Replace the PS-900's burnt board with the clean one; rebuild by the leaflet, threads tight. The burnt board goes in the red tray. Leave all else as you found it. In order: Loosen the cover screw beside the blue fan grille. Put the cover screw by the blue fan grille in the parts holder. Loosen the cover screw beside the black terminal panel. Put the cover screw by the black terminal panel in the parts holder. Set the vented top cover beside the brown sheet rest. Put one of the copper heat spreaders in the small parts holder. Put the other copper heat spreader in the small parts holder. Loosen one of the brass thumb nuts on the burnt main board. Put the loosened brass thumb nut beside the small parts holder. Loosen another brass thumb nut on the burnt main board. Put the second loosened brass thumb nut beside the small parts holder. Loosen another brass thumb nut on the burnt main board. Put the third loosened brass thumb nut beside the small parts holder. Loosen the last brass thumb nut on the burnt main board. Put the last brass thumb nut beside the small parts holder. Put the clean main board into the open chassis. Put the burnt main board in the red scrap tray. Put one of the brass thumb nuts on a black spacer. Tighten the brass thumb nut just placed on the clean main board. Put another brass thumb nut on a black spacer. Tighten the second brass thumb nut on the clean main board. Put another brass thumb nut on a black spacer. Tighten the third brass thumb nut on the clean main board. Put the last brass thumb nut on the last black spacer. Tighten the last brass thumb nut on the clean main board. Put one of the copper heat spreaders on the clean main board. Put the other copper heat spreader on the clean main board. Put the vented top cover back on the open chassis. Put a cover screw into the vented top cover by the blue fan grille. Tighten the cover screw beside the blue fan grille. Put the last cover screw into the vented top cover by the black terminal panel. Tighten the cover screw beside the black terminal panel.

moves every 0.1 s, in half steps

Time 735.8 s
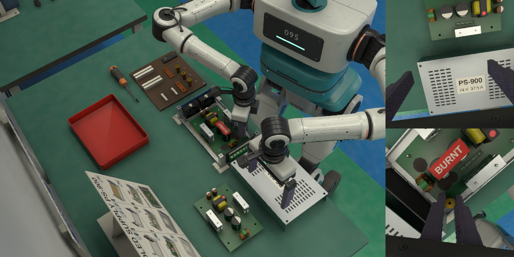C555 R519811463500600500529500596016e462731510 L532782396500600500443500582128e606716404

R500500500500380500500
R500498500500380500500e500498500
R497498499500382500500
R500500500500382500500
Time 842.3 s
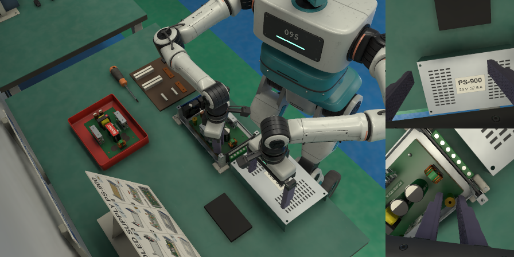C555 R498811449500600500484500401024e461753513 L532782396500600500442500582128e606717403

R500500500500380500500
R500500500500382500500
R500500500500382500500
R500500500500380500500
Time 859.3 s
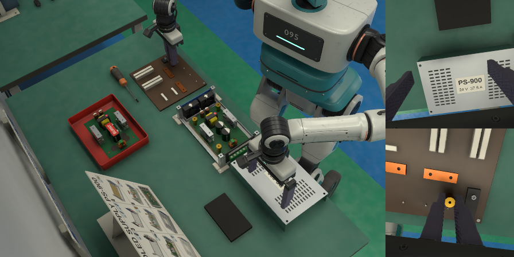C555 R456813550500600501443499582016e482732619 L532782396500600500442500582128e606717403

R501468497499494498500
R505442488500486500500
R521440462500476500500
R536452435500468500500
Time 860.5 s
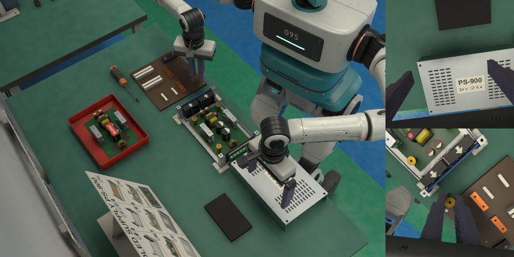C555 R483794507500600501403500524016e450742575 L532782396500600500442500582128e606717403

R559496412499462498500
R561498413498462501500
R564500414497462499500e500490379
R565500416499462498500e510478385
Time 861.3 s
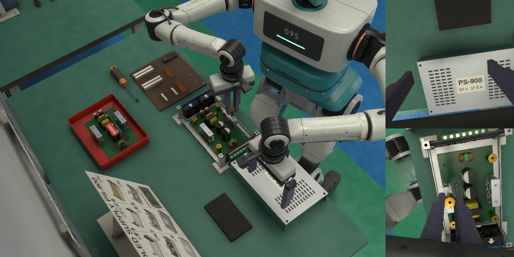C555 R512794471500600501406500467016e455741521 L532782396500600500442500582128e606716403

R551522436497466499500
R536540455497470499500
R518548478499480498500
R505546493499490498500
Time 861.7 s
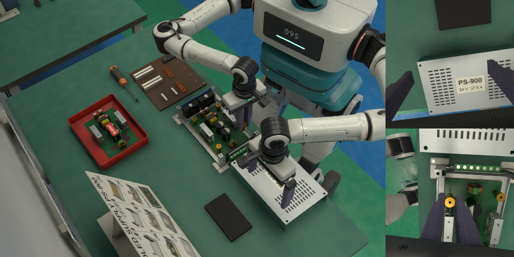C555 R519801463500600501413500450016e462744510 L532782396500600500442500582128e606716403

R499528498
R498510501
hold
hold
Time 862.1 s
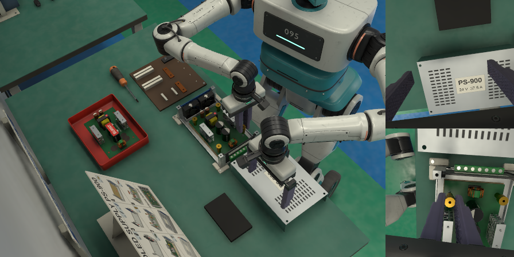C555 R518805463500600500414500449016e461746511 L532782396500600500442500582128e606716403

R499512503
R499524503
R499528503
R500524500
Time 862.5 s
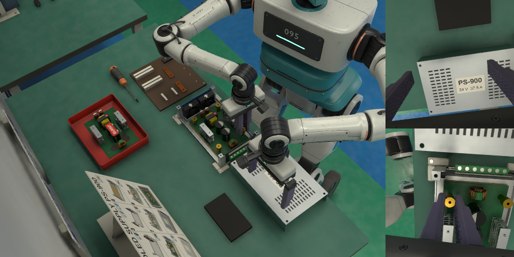C555 R518809463500600500414500449016e461748512 L532782396500600500442500582128e606716403

R500516500
hold
hold
R501504502500548500500
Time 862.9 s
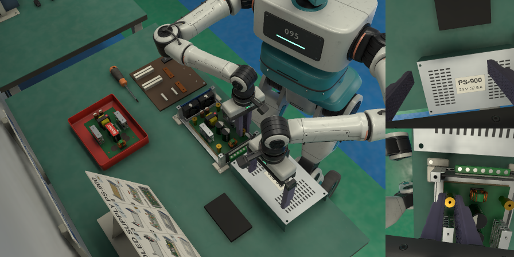C555 R518811463500600500412500453016e461749512 L532782396500600500442500582128e606716403

R501504502500596500500
R501504502500614500500
R501504502500616500500
R500502500502616499500
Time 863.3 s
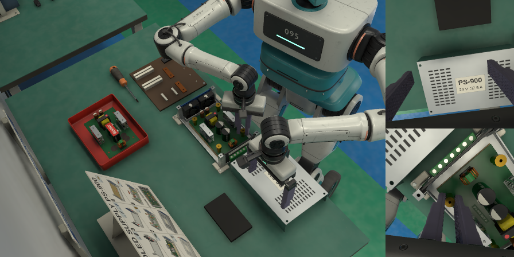C555 R519811463500600499406500535016e462751512 L532782396500600500442500582128e606716403

R502502499502616499500
R502502499500618500500
R500502500500618500500
R499502498500616500500
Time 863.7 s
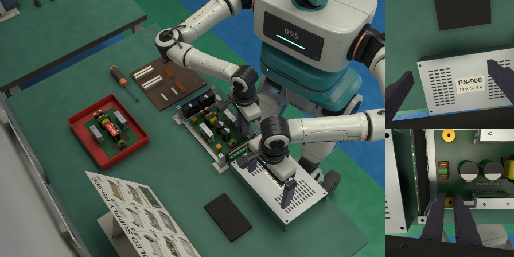C555 R519811463500600500467500594016e462753511 L532782396500600500442500582128e606716403

R499502498500616500500
R499502498500616500500
R499502498500616500500e494486501
R499502498500618500500
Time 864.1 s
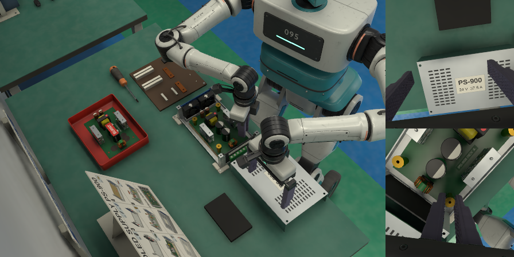C555 R519811463500600500541500591016e462754511 L532782396500600500442500582128e606717403

R499502498500618500500
R497502499500616500500
R497502499500616500500
R497502499500616500500e499504503
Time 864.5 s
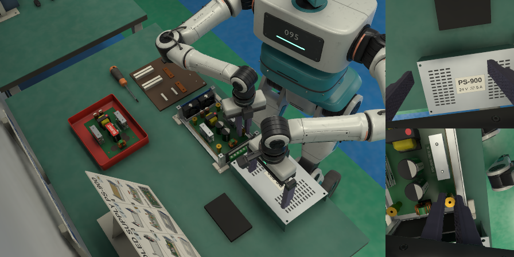C555 R519811462500600500599500517016e463755511 L532781396500600500442500582128e606717403

R497500499500616500500e497482499
R497500499500618500500
R498500501500616500500
R496500502500616500500
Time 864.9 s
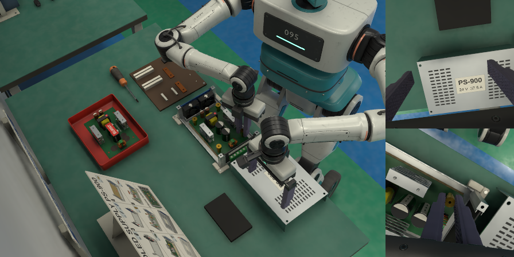C555 R518811462500600500576500435016e462754512 L532782396500600500442500582128e606717403

R496500502500616500500
R498500501501616502500e496496502
R498500501501616502500e494482501
R499500503500616500500
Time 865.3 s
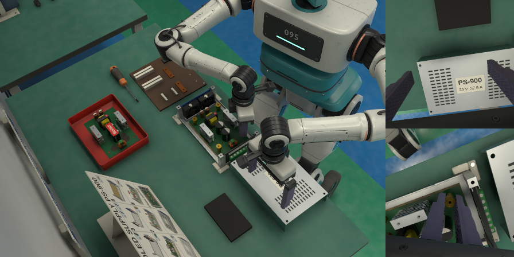C555 R518811463500600500510500400016e462753512 L532782396500600500442500582128e606717403

R499500503500600500510
R499500503500518500508
R498500501501428502500
R498500501501386502500
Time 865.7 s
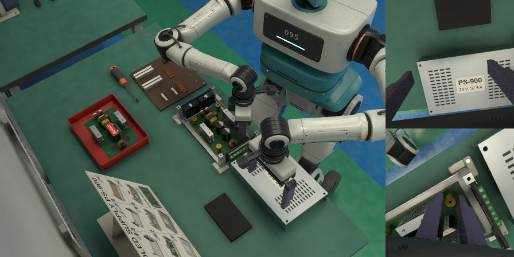C555 R518811463500600500505500400026e462753512 L532782396500600500442500582128e606717403

R500500500500378500500
R501500502500380500500
R501500502500382500500
R500500500500382500500
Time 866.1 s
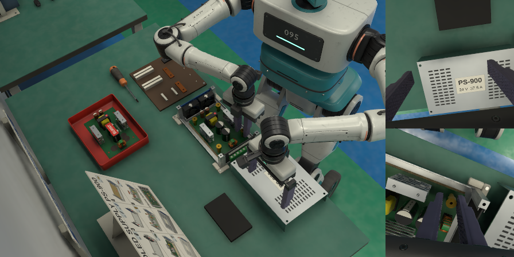C555 R518811463499600500581500442024e461751512 L532782396500600500442500582128e606717403

R502500499500380500500
R502500499502380499500
R500500500502380499500
R499500498500382500500
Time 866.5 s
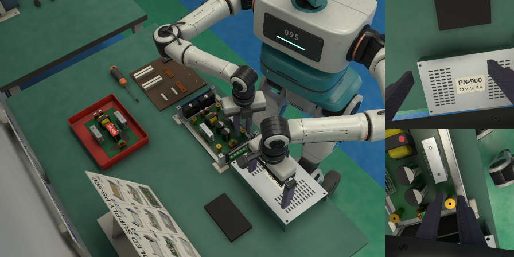C555 R518811463500600500596500528024e461749511 L532782396500600500442500582128e606717403

R500500500500382500500
R502498499500380500500
R502500499499380498500
R500500500502382499500
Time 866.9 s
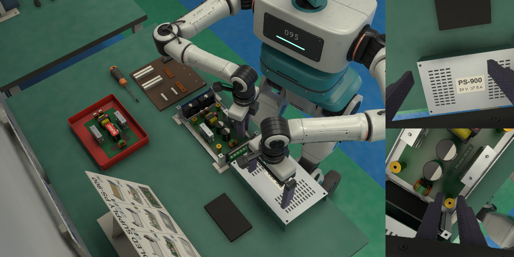C555 R518811463500600500548500588024e461747511 L532782396500600500442500582128e606717403

R498500501500382500500
R500500500500380500500
R500500500500380500500
R502500499500382500500
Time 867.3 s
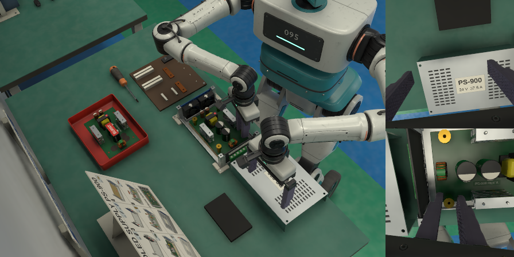C555 R518811463500600500461500592024e461746511 L532782396500600500442500582128e606717403

R502500499500382500500
R500500500500380500500
R500500500500380500500
R500500500501382502500
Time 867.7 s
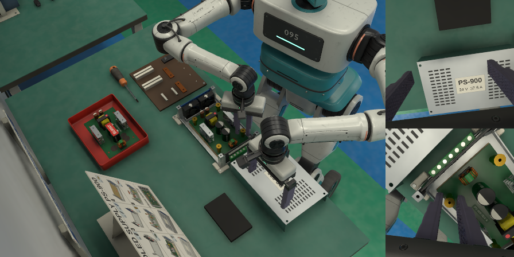C555 R518811463500600500401500516024e461745511 L532782396500600500442500582128e606717403

R500500500501382502500
R500500500500380500500
R500500500500388500476
R500500500500430500500
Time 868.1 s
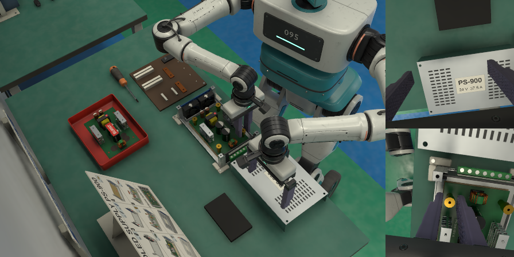C555 R518811463500600500418500443024e461744511 L532782396500600500442500582128e606717403

R500500500500474500500
hold
hold
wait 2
R500500500500550500500
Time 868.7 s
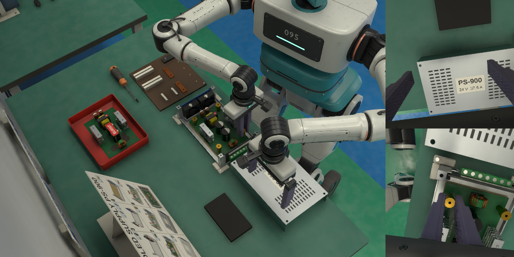C555 R518811463500600500425500434016e461744511 L532782396500600500442500582128e606717403

R500500500500600500500e500498500
R500500500500618500500
R500500500500618500500
R500500500500620500500
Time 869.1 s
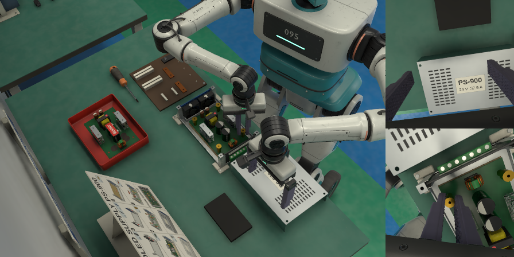C555 R518811463500600500400500510016e461744511 L532782396500600500442500582128e606717403

R500500500500620500500
R500500500500620500500
R500500500500618500500
R498500501500618500500
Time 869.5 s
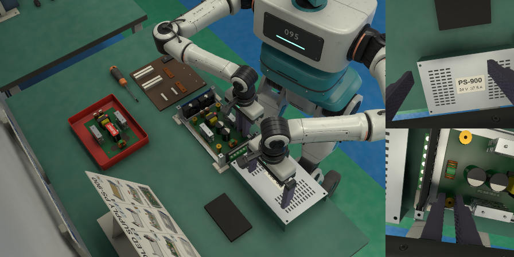C555 R519811463500600500437500578016e461746511 L532782396500600500442500582128e606717403

R498500501500620500500
R498500501500620500500
R498500501500620500500e500500500
R498500501500620500500
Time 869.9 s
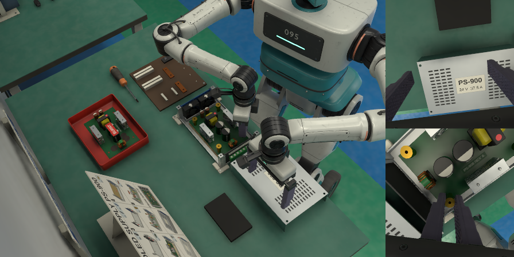C555 R519811463500600500532500595016e461747511 L532782396500600500442500582128e606717403

R498500501500618500500
R498500501500618500500
R498500501500620500500
R498500501500620500500
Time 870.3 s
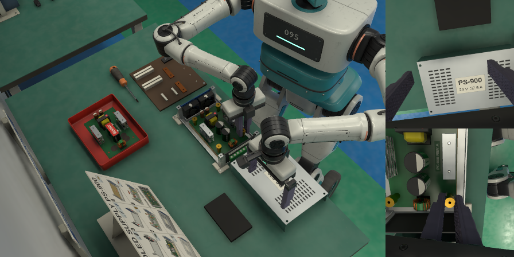C555 R519811463500600500594500534016e461748511 L532782396500600500442500582128e606717403

R498500501500620500500
R498498501500620500500
R499498503500618500500
R501498502500618500500
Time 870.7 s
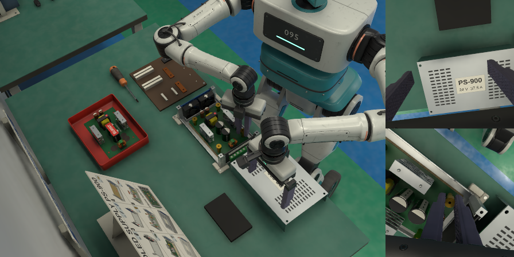C555 R518811463500600500590500457016e461750512 L532782396500600500442500582128e606717403

R501498502500620500500
R500498500500620500500
R500498500500618500500
R500498500500618500500
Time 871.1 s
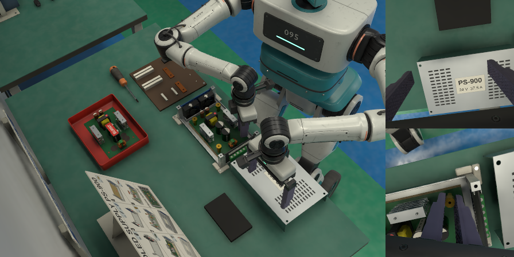C555 R518811463500600500523500403016e462753511 L532782396500600500442500582128e606717403

R500498500500602500510e500502500
R500498500500520500508
R500498500500432500500
R500498500500388500500
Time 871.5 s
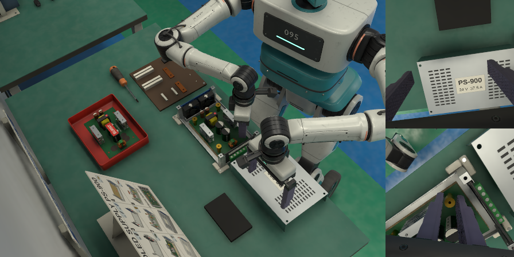C555 R518811463500600500494500400024e462752511 L532782396500600500442500582128e606717403

R500500500502380499500
R500502500502380499500
R500500500500382500500
R500500500500382500500
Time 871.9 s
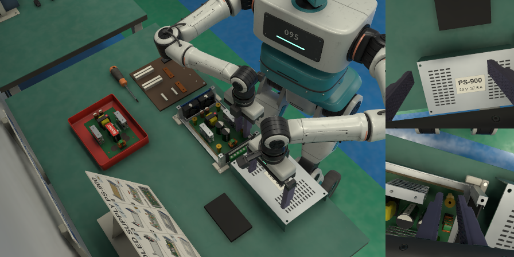C555 R518811463500600500575500434024e462750511 L532782396500600500442500582128e606717403

R501500502500380500500
R500500500500380500500
R500500500500382500500
R500500500500382500500
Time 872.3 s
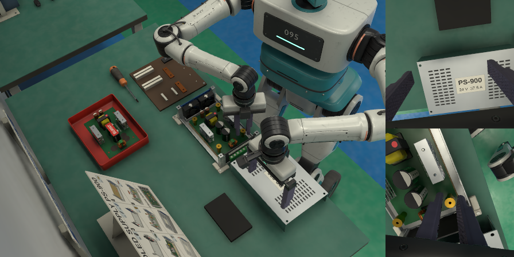C555 R518811463499600500599501517024e461748511 L532782396500600500442500582128e606717403

R500500500500380500500
R500500500502380499500
R500500500502382499500
R500500500500382500500
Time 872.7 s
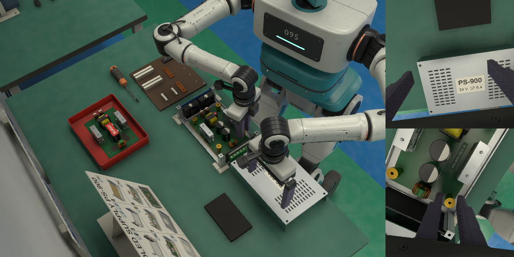C555 R518811463500600500557500582024e461747511 L532782396500600500442500582128e606717403

R500500500500380500500
R500500500500380500500
R500500500500382500500
R500500500502382499500
